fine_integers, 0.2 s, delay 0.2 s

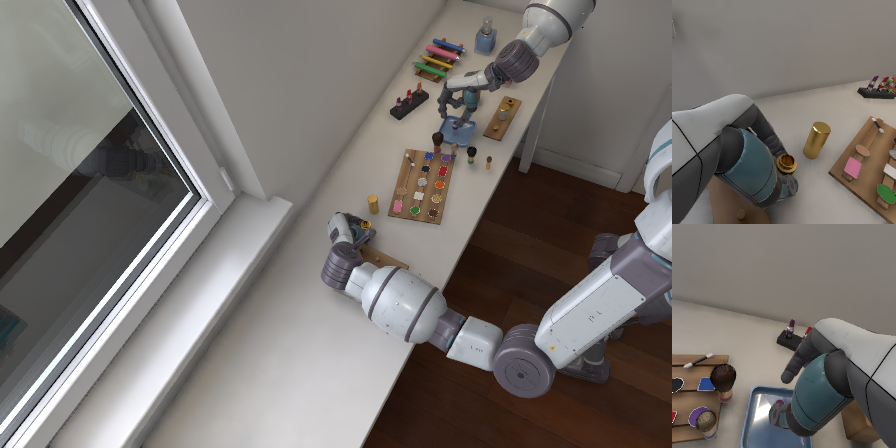R 620 -183 68, 12 31 -94, 96 -26 3, 19, tips 21 31 153, 23 85 155, 9 54 93. L 723 229 20, -26 -61 -75, -92 38 1, 10, tips 22 -36 153, 23 -78 155, 9 -55 79. Base. Camera 308 856 1275, 33 -41 -85, -89 -43 -14
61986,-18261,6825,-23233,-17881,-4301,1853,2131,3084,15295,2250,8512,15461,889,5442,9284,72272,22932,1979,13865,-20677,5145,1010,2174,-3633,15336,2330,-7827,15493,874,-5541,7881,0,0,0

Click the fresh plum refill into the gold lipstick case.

70427,-20472,9007,-22224,-18861,-4041,1878,2151,3072,15294,2216,8532,15455,887,5441,9296,72272,22935,1751,13872,-20674,5126,0,2233,-5314,14907,2568,-6093,14977,872,-5547,7877,5,-2,3
